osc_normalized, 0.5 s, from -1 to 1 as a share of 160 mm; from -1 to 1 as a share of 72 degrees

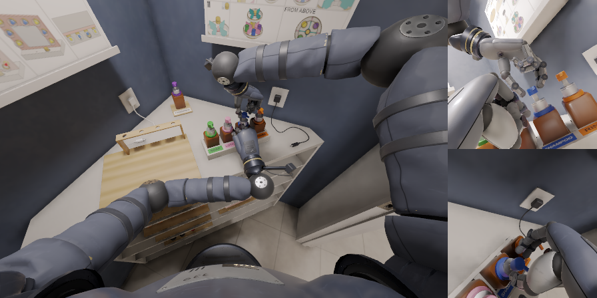R 594 -103 1024, 0 0 -100, 59 -81 0, 30, tips 15 25 124, 23 69 125, 6 69 125, -10 40 66, -21 39 59. L 528 -99 985, 86 7 -51, -49 -16 -85, 0, tips 21 -44 80, 18 -48 124, 6 -44 74, -10 -41 66, -22 -39 60. Camera 126 -3 1394, 62 -3 -78, -4 -100 0

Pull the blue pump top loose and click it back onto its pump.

[-0.003, -0.003, -0.015, 0.000, 0.000, 0.000, 0.57, 0.004, 0.037, -0.003, 0.000, -0.025, 0.000, -0.001, -0.028, -0.002, 0.000, 0.000, 0.000, 0.000, 0.000, 0.000, 0.000, 0.000, 0.000, 0.000, 0.000, 0.000, 1.00, 0.000, 0.000, 0.000, 0.000, 0.000, 0.000, 0.000, 0.000, 0.000, 0.000, 0.000, 0.000, 0.000, 0.000, 0.000]
